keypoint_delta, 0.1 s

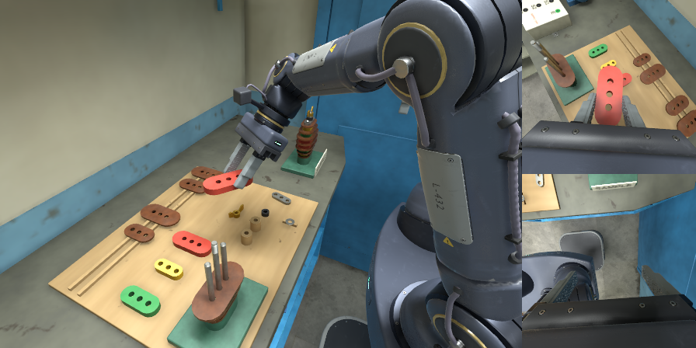R 394 246 724, 0 100 0, 42 0 91, 110. L -46 318 463, -52 81 -27, -47 0 88, 43. Base. Camera 534, 1 56 83, 100 -2 0

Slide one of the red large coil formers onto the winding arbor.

R500500500500500500500500500 L488478463512500464518498491 B500500500
